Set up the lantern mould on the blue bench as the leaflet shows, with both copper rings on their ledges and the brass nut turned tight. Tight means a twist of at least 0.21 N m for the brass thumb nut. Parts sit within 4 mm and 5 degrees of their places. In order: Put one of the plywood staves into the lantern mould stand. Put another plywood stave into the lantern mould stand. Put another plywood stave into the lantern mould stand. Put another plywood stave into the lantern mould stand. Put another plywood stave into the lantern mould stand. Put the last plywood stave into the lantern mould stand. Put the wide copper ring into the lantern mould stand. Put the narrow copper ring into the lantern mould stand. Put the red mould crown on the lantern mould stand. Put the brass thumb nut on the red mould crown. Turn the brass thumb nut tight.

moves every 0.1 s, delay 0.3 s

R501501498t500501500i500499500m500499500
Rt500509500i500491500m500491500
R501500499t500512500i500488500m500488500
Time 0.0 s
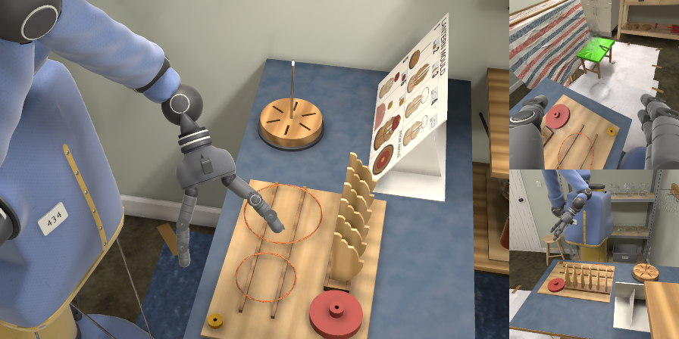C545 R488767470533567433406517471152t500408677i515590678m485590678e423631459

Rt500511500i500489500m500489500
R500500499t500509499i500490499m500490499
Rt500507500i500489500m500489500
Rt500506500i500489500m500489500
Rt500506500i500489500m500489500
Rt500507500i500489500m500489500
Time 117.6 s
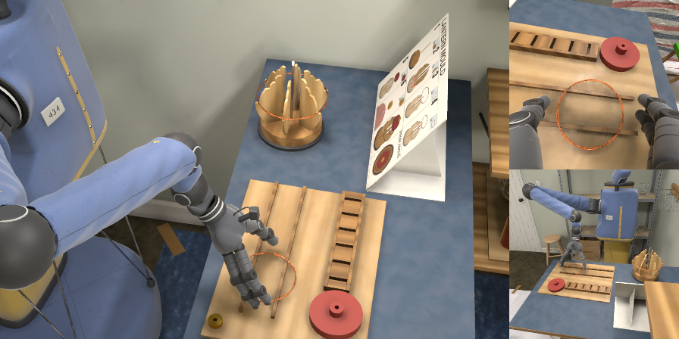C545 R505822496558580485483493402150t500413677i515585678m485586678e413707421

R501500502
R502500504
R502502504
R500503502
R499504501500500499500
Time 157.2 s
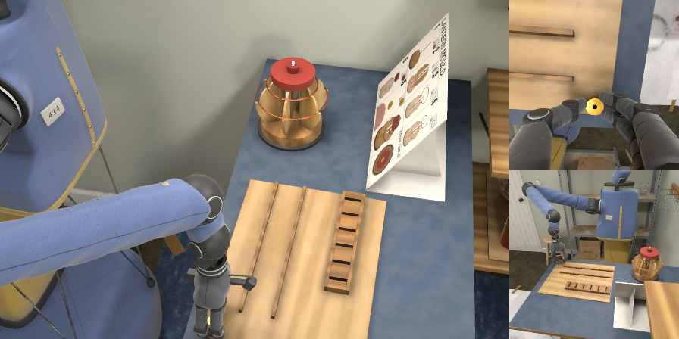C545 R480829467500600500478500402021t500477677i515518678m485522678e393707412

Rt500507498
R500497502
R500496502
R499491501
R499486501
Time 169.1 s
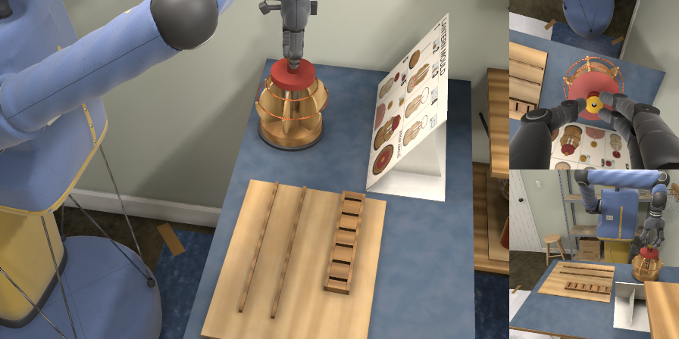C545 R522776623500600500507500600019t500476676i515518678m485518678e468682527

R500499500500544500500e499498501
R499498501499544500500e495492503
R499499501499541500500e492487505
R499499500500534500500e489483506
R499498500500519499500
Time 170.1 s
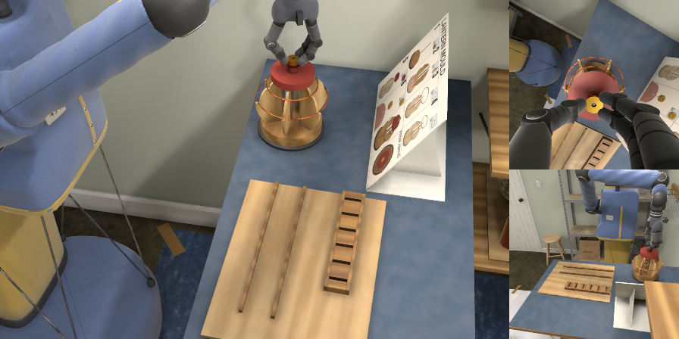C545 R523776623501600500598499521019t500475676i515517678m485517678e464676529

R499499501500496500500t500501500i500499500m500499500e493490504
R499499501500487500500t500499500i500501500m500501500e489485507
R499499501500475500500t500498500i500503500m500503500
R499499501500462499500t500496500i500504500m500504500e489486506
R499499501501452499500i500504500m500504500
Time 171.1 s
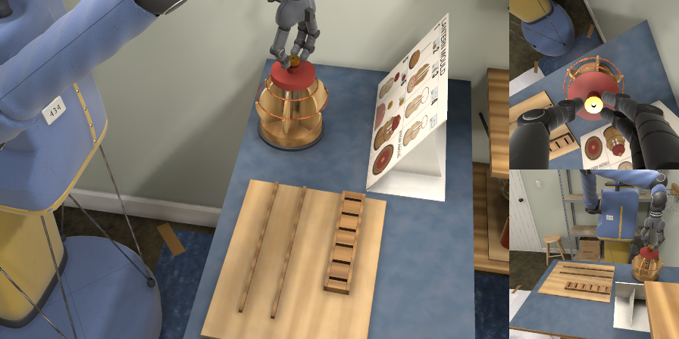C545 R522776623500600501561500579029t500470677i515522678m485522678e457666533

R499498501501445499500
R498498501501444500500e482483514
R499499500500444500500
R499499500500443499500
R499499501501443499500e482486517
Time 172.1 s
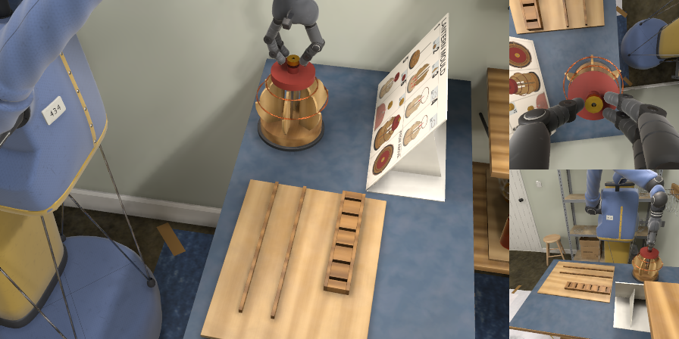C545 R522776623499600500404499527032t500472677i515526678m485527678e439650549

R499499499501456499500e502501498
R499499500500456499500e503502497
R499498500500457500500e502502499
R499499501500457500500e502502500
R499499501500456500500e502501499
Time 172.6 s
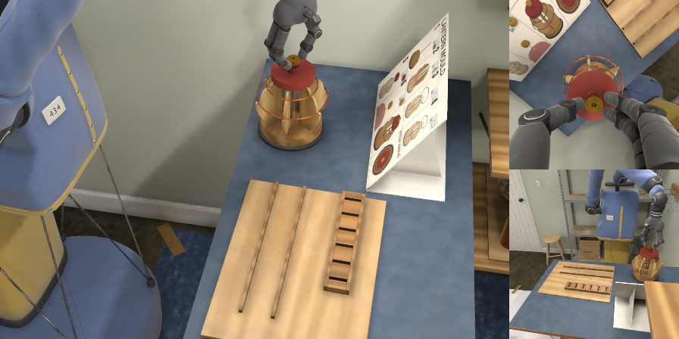C545 R522776623500600499420499441032t500472677i515526678m485527678e435647554

R499499500500456500500e502501500
R500499500500457500500e502501500
R499499501500457500500e500501502
R499499501500456500500e501501500
R499499500500456500500e503502497
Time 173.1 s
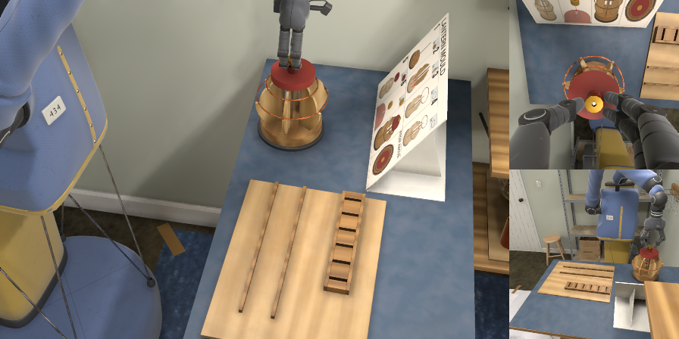C545 R522776623500600499486499401032t500472677i515526678m485527678e435647553

R499498500501456500500e502501499
R499499501501457500500e502501499
R499499501500457500500e501501502
R499499501500459500500e502502501
R499499501500462500500e504503498
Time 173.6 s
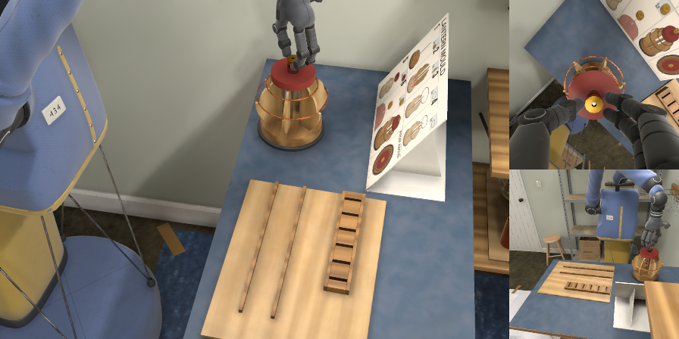C545 R523776623500600500561500421032t500472677i515526678m485527678e434646553

R499499500500472500500e506504495
R499499500500487500500
hold
hold
R499499501t500505500i500495500m500495500
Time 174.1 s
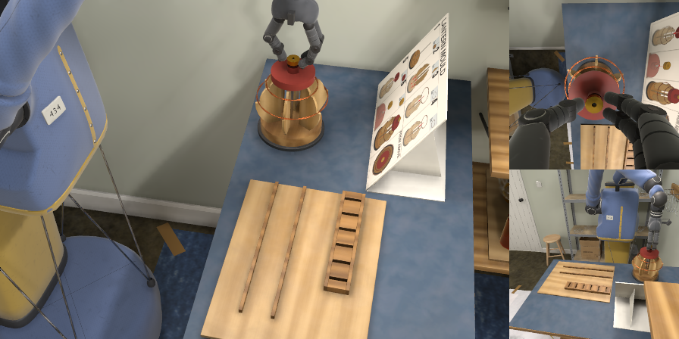C545 R523776623500600500598500478032t500472677i515526678m485527678e435647552

R499499501500502500500
R500499501500506500500t500505500i500495500m500495500
R500499500500511499500t500499500i500495500m500495500
R500499500500522499500i500495500m500495500
R499499501500534500500i500495500m500495500
R499499501500544501500i500495500m500499500
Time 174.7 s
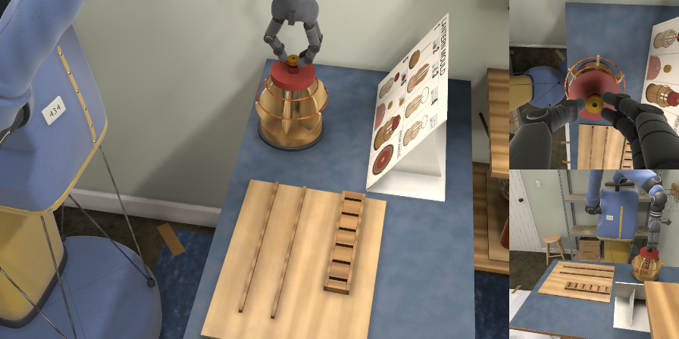C545 R522776623500600500597500477025t500475677i515522678m485522678e435647552

R499499501499550500500t500504499i500499499m500498499
R498499500499553500500t500507498i500497498m500496498
R498500501499554500500t500510497i500496498m500494498
R498499500500554500500i500495498m500493498
R499499500500554500500i500494498
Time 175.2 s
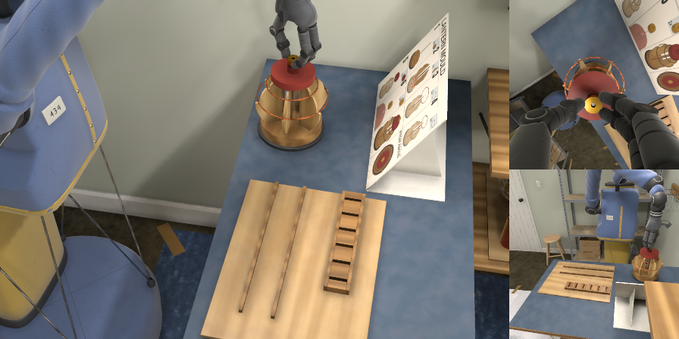C545 R523776623500600500564500423022t500473677i515517678m485519679e442651546

R499499500499554500500
R499499501499554501500
R498499501499553501500
R499499501499554500500e516518492
R499499501499554500500
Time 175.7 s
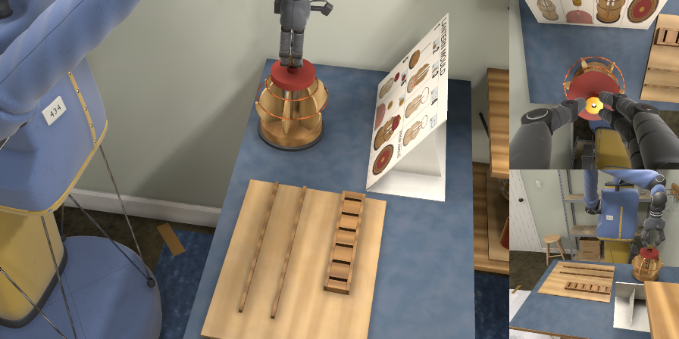C545 R523776623500600500471500404020t500475677i515517678m485518678e451660537

R499499501499553500500
R499499501500553500500
R499499501500552500500e514518494
R499499501499551500500
R499499502499551500500
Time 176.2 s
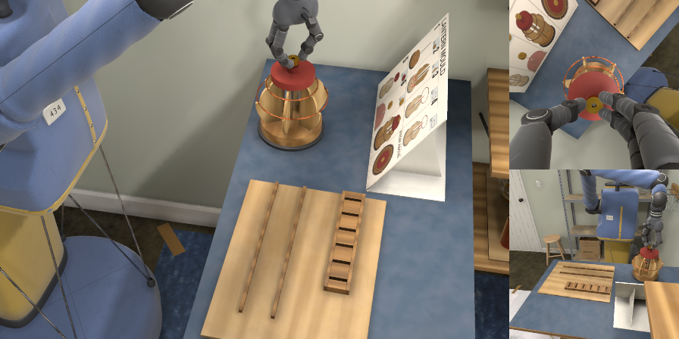C545 R523776623500600500405500470020t500475677i515517678m485519678e460670532

R500499502500551500500
R500499501500552501500e511516496
R500499501500550501500
R499499502499547500500e502503501
R500499501499545500500e499499503
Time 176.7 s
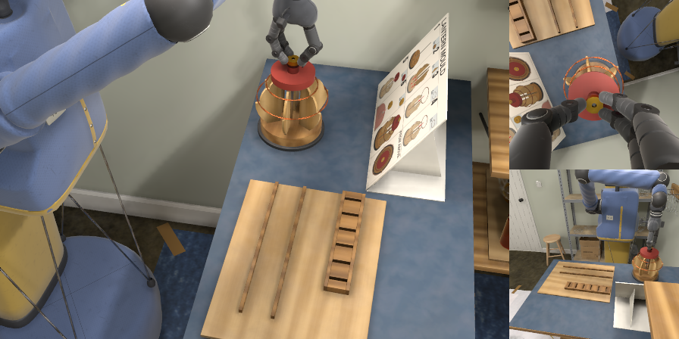C545 R522776623500600500420500560020t500476676i515517678m485519678e466679528

R500499501499544500500
R500499501500545500500e502504500
R500499501500545500500e498497501
R500499501500545500500
R500499501500545500500e503504499
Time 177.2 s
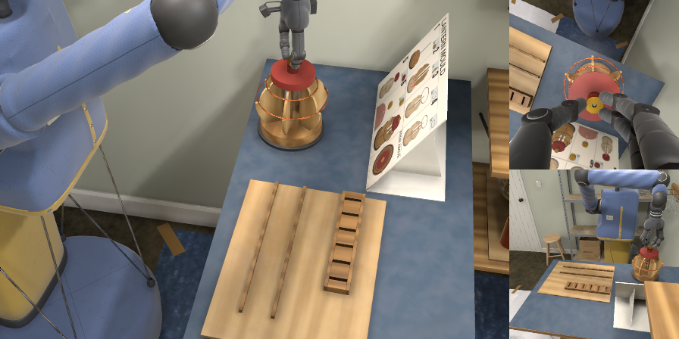C545 R522776623500600500493500600020t500476676i515518678m485519678e468682527

R500499500500545500500e499497501
R500499500499544500500e497495503
R500499500499541500500e494491504
R500499500500535500500e489484505
R499498500500520499500
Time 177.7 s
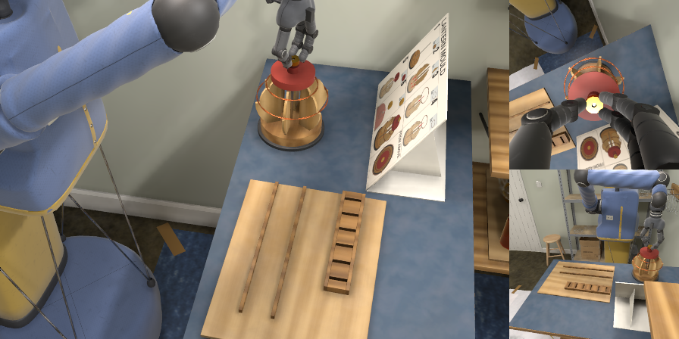C545 R522776623500600501568500573020t500476676i515517678m485518678e468681527

R499498500500507499500
hold
Rt500507498i500495498
R500499500500499500500t500505499i500496499m500496499
R500499500500498500500t500501500i500499500m500499500e497495503
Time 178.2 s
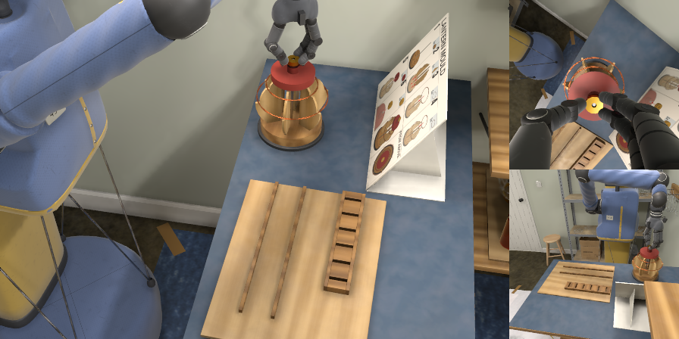C545 R522776623500600500595499533020t500475677i515517678m485518678e465677528

R499499500500495500500t500499500i500501500m500501500e491487506
R499499500500485500500t500498500i500503500m500503500e488483508
R499499500500473500500t500497500i500504500m500504500
R499499501500460500500t500496500i500504500m500505500e489486507
R499500501500451499500i500503500
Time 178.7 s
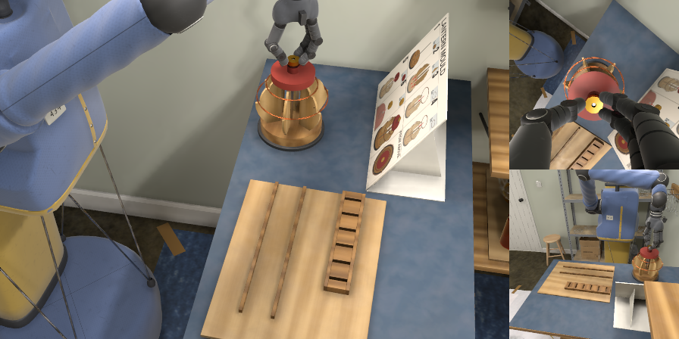C545 R523776623500600501593500537022t500474677i515518678m485519678e463674529

R499499501500451499500t500501500i500505500m500505500
R498499501501455500500
R499498501501456500500
R499499500500452500500i500502500
R499498501500448500500
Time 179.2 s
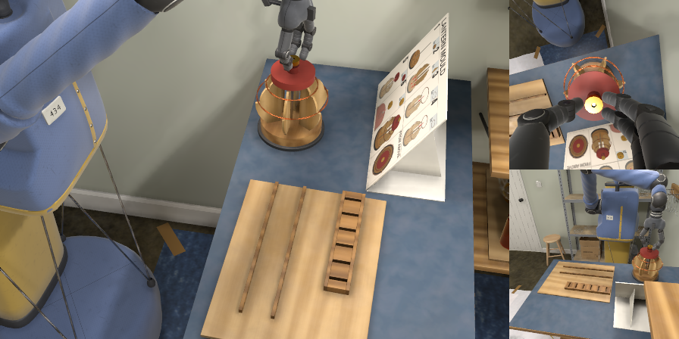C545 R523776623500600500541500591031t500471677i515524678m485525678e457666534

R499499501500446500500e484485514
R499498500501445499500
R498499500501444499500e482484516
R498499501500444500500
R499498501500442500500
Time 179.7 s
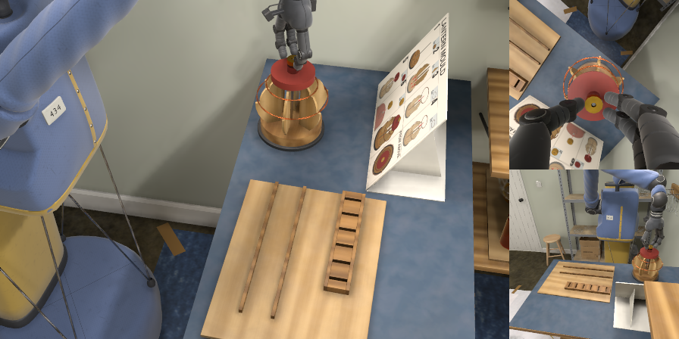C545 R523776623499600500452500588032t500472677i515526678m485527678e450659539

R499498501501442500500t500500499e482486518
R499499500501446499500
R499499500501452499500
R499498500500457500500
R499498501500458500500e498499505
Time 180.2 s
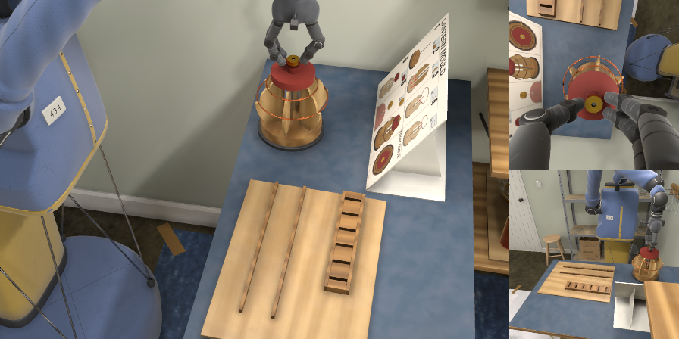C545 R522776623499600500400499504032t500472677i515527678m485527678e440650548

R499499501501458500500e502501499
R500499500501458500500e503502497
R500499499500458500500e502502499
R499499501500458499500e501501500
R499499501500458499500e502501499
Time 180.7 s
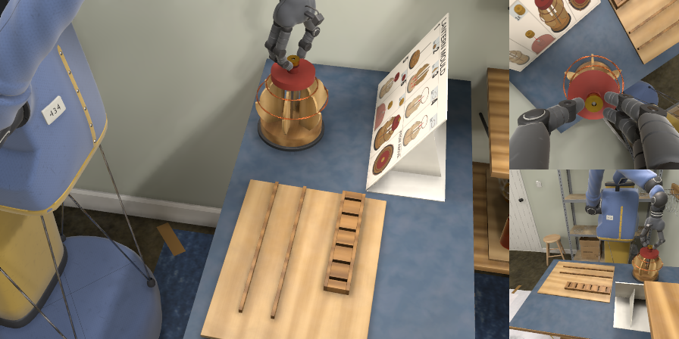C545 R522776623499600500427499431032t500472676i515527678m485527678e435647554

R499499501500458500500e502501500
R499499500500458500500e502502500
R499499500500458500500e503502499
R499499500500457500500e502501500
R499499500500457500500e502501499
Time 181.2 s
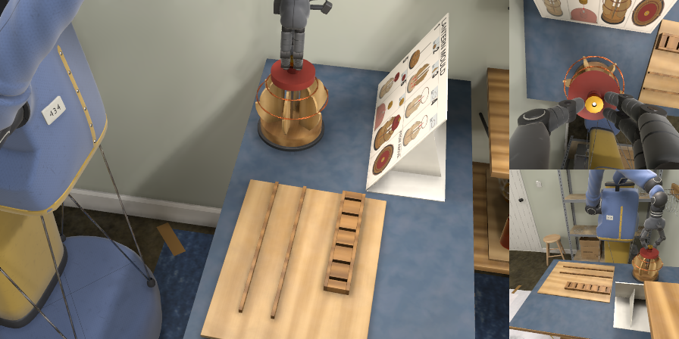C545 R523776623500600499496499400032t500472676i515527678m485527678e435647554

R499499501500458500500e502502499
R499498501500458500500e502502500
R499499501500458500500e501501501
R499499501500459500500e501501501
R499499501500463500500e504502498
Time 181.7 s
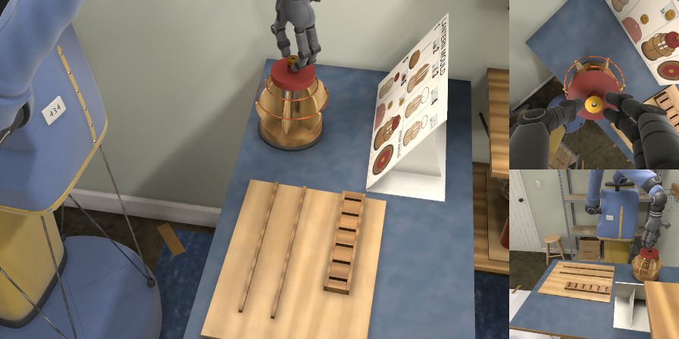C545 R523776623500600500567500426032t500472676i515527678m485527678e434647553

R499499501500476500500
R499499500500490500500
R499499500
hold
Rt500502501i500497500m500496500
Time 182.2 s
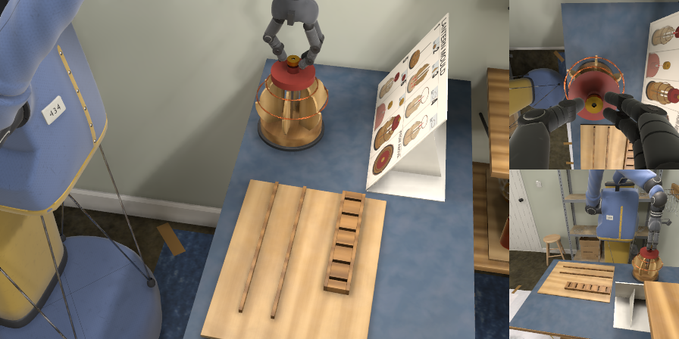C545 R523776623500600500597500475032t500472676i515527678m485527678e435646553

R499499501500501500500t500504501i500495500m500494500
R499499501500503500500t500504500i500495500
R499499501500506500500t500506500i500495500m500494500
R500499500500510500500t500501500i500495500m500494500
R500499500500520500500i500495500m500498500
R500499500500532500500t500500499i500495500m500500499
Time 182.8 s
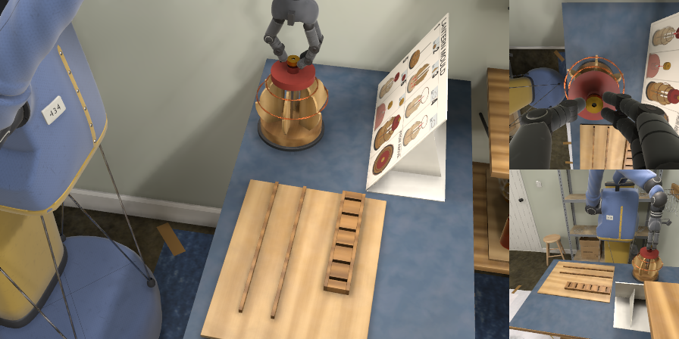C545 R522776623500600500597500474025t500475677i515523678m485522678e435646553

R499500501500543500500t500506498i500499499m500497499
R499500500500551500500t500510497i500498499m500495498
R499499500499554500500t500512496i500497498m500492498
R499499501499554500500t500511497i500496498m500493498
R499499501499554500500
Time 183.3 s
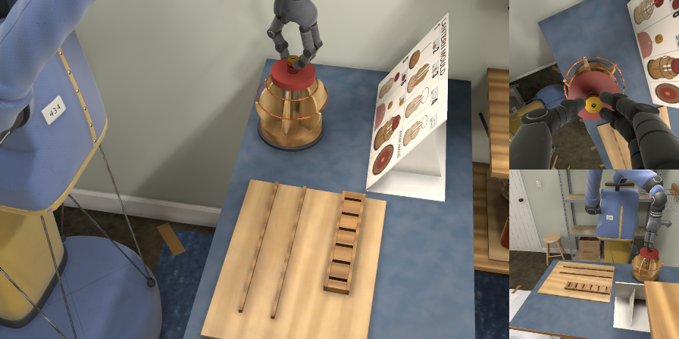C545 R523776623500600500576500435022t500474677i515518678m485520678e439649548

R499499500500554500500
R499499500500554500500
R499499500499554500500
R498499500499554501500
R498499501499554501500
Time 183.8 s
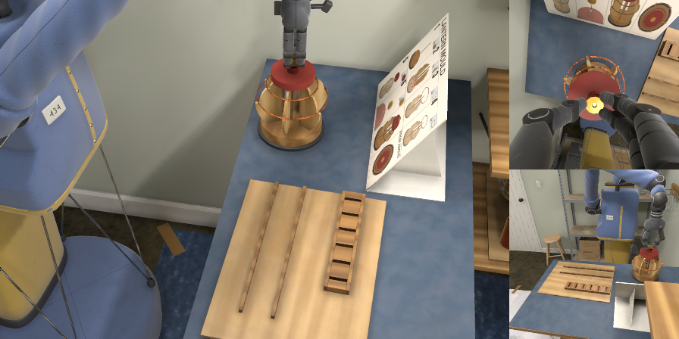C545 R523776623500600500488500401020t500476677i515519678m485519678e449657539

R499499501499554500500
R499499501499554500500e514518494
R498499501500553500500
R498499500500552500500
R499499501499551501500
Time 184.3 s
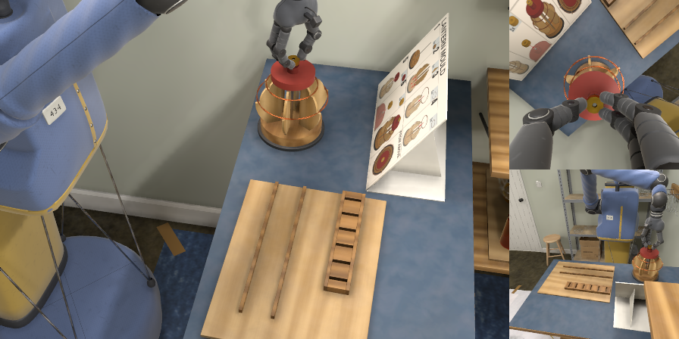C545 R523776623500600500411500455020t500477677i515519677m485519678e458668533

R499499501499551501500e512517498
R499499501499551500500
R498499501499551500500
R499499502500550500500
R499499502500547500500e507510498
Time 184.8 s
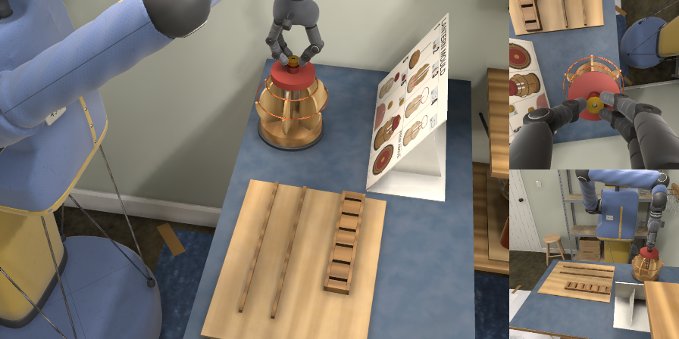C545 R523776623499600500412499547019t500477677i515519678m485519679e465677529

R499499501500546500500e499498502
R499499502499548500500
R500499502500550500500e503504501
R500499502500548500500e500499501
R500499501500546500500e500500501
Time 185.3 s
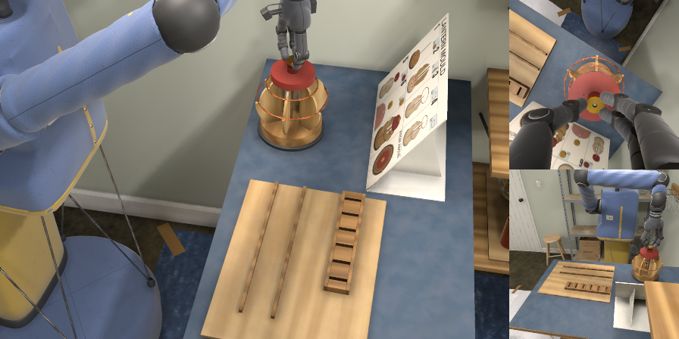C545 R522776623500600501480499598019t500477677i515519678m485519679e468681527

R500499501500545500500e500500501
R500499501500545500500e499498501
R500499501500544500500e498496502
R500499501500540500500e493489504
R500499501500532500500e489484505
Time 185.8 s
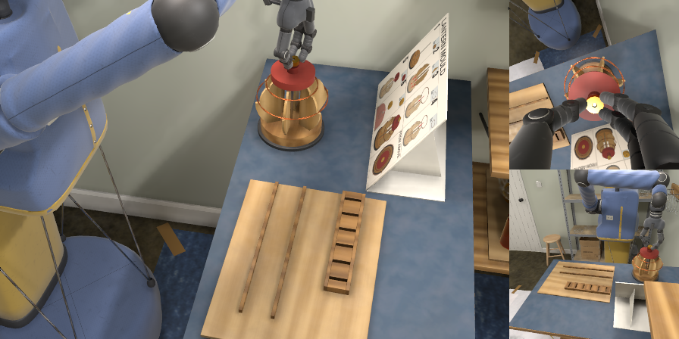C545 R522776623500600500561500579019t500477677i515519677m485519678e468682527

R500498501500518500500
hold
hold
R499499501500500500500
hold
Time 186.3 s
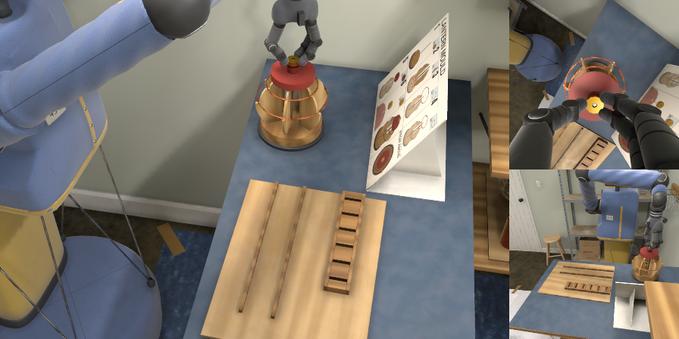C545 R522776623500600500596500528019t500477677i515519677m485519678e465676529

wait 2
Rt500509497i500496499
R500499500500499500500t500504499i500498500m500496499e498498501
R500499500500495499500t500499500i500501500m500501500e494491503
R500499501500486499500t500498500i500502500m500502500e489485506
R500499501500475500500t500497500i500503500m500503500
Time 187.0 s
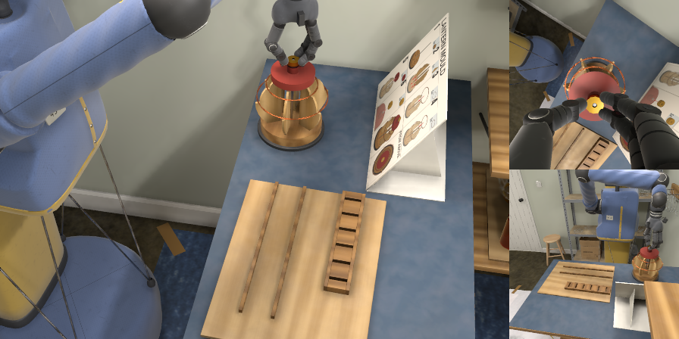C545 R522776623500600500596500528020t500477677i515519677m485519678e465676529

R499499501500461500500t500497500i500504500m500504500e489487507
R499500501501452500500t500496499i500505500m500507500
R499499501501451500500
R499499500500454500500t500499499i500503500
R499498500500456499500t500501500m500501500
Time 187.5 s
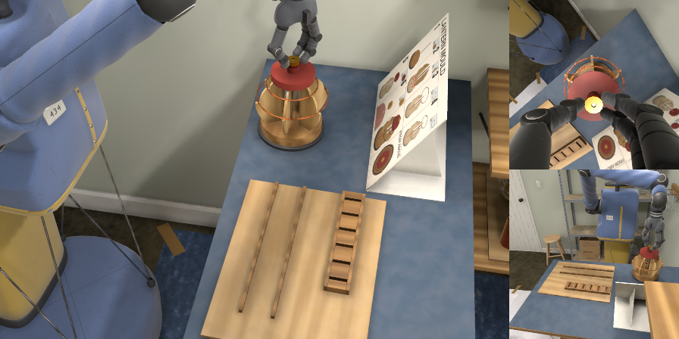C545 R523776623500600500574500567028t500472678i515522678m485522679e460670532

R499499501501453499500
R499499501501449500500i500501500
R498499501500446500500t500501500e484483516
R499498501500444499500
R498498501500443499500
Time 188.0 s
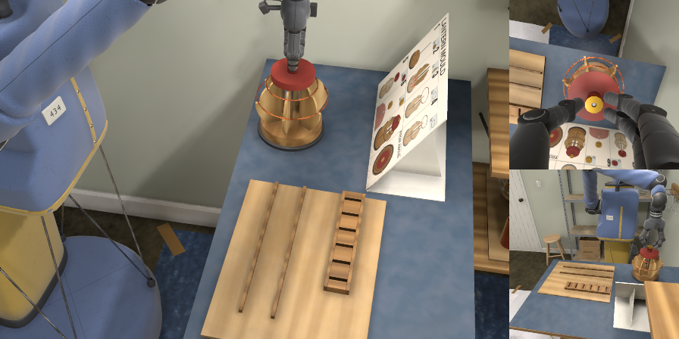C545 R523777623500600501498499600033t500471677i515526678m485527679e454663535

R499499501500444500500e483485517
R499499501501443500500
R499498500501442500500e481486519
R499499500501445500500
R499498500500452499500
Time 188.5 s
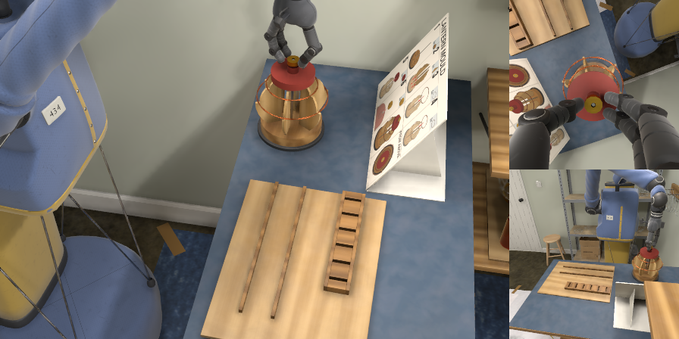C545 R522777623499600499414500550032t500472677i515526678m485527679e444654544

R499498500501457499500
R499499500501458500500e497498505
R499499500500458500500e501501502
R500499500500458500500e503502499
R499499501500458500500e502502499
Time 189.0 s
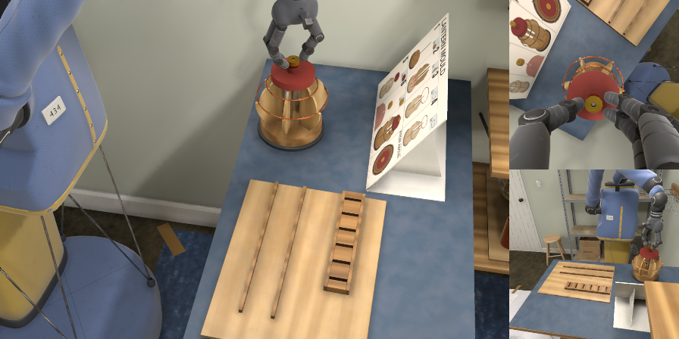C545 R522776623500600500407500462032t500472677i515526678m485527679e435647553

R499499501501458500500e502501500
R499499501500458499500e502501499
R499498500500458499500e502501500
R499499500500457500500e502502499
R499499500500458500500e503502499
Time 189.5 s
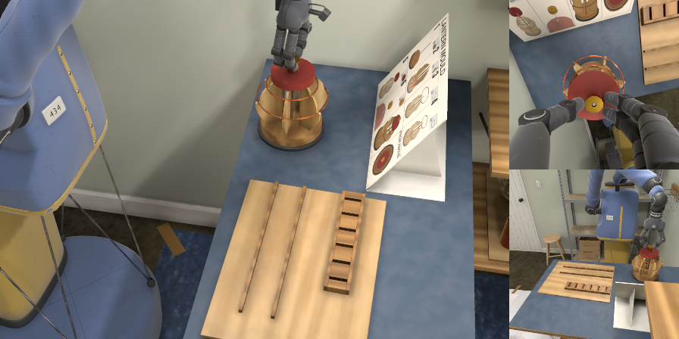C545 R523777623500600500459500409032t500472677i515526678m485527679e435647553

R499499501500458500500e502502500
R499499501500458500500e503502500
R499499501500457500500e502502500
R500499500500458500500e502501500
R500499500500458500500e501501501
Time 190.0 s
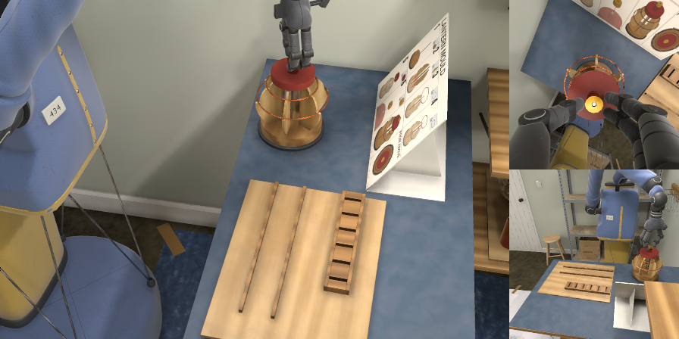C545 R522776623500600500535499406032t500472677i515526678m485527679e435647553

R499499501500459500500e501501501
R499499501500462500500e503502498
R499499501500475500500
R499499500500490500500
R499499500500498500500
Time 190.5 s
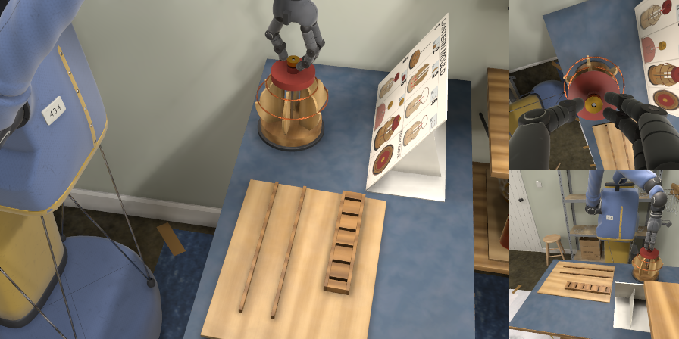C545 R523777623500600500590499456032t500472677i515526678m485527679e434647553

hold
R499499501t500503500i500498501m500496500
R499499501500501500500t500505500i500496501m500494500
R499499501500502500500t500505500i500495500m500494499
R499499501500505500500t500501500i500494500m500494500
R499499500500509500500i500494500m500494500
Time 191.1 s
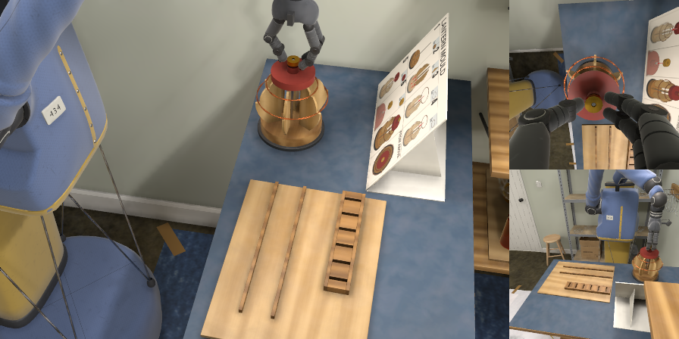C545 R523776623500600500596500471031t500472677i515526678m485526679e435647553

R499499500500519500500i500494500m500499500
R499499501500531500500i500494499
R499499501500542500500t500504499i500498499m500497499
R499499500499549500500t500507498i500498498m500494498
R499499500499552500500t500510497i500496498m500491497
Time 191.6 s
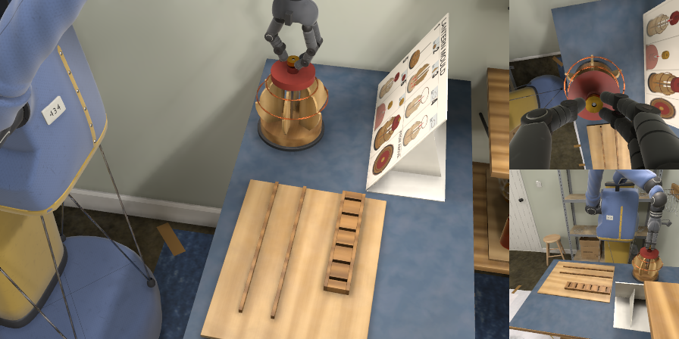C545 R523776623500600500590500457022t500474677i515519679m485519679e436647551

R498499501499554500500i500495498
R498499500500554500500
R499499500500553500500
R499499500499553500500m500493498
R499499501499553500500
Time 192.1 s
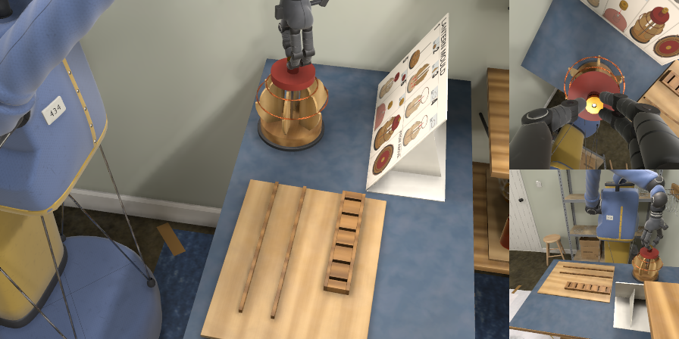C545 R523777623500600500525500403020t500476677i515518678m485519678e445654543

R498499501499553500500
R499499501500554501500
R499499501500554501500
R499499501499553500500
R499499501499553500500e513517496
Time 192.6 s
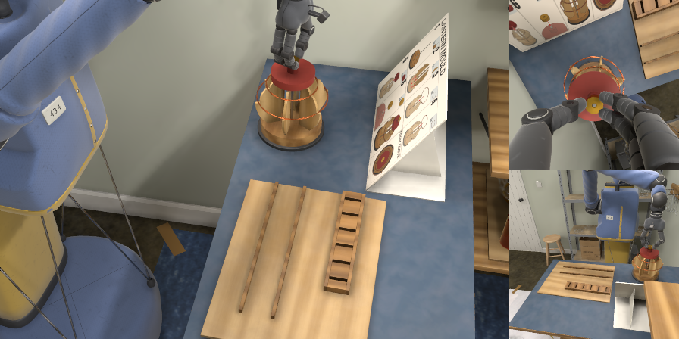C545 R523776623500600500435500424020t500476677i515518678m485519678e454663535

R499499501499553500500
R499499501499553500500
R499499501500552500500
R499499501500551500500e512517495
R499499501500550501500
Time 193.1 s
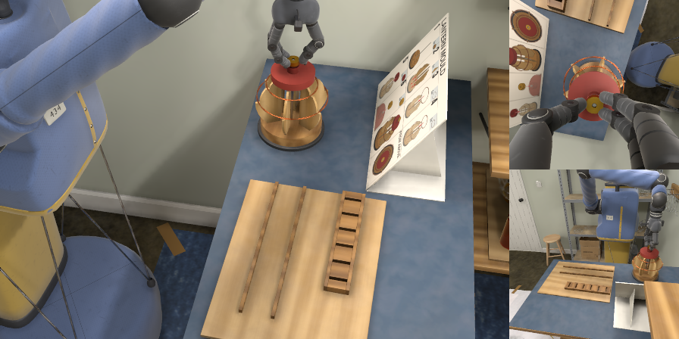C545 R523776623500600500401500511020t500476677i515518678m485519678e462673530

R499499502499549501500
R500499501499546500500e507510500
R500499502499546500500e500499502
R499499501500548500500e500500501
R500499501500549500500e502504499
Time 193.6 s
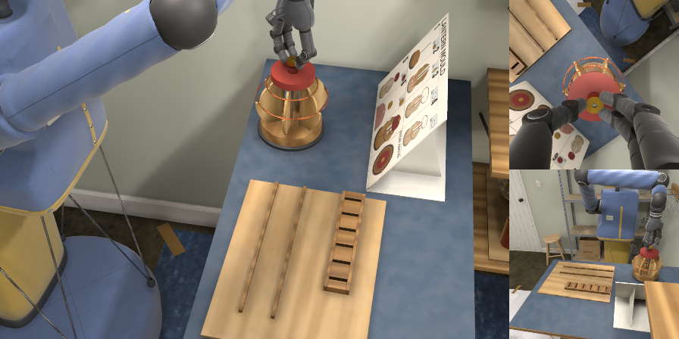C545 R522776623499600500449499586020t500476677i515518678m485519678e468682527

R500499501500547500500e500500501
R500499501500545500500
R500499501500545500500e503504500
R500499501500544500500e499497502
R500499501499543500500e495492504
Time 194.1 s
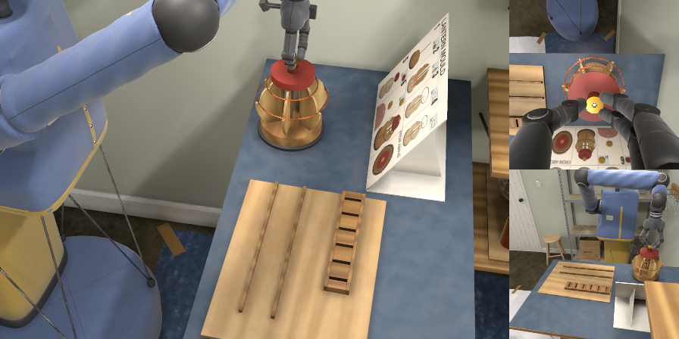C545 R522777623500600501532500595020t500476677i515518678m485519678e468682527

R500499500499540500500e491486506
R500498500500532500500e488483506
R500498500500517500500
hold
hold
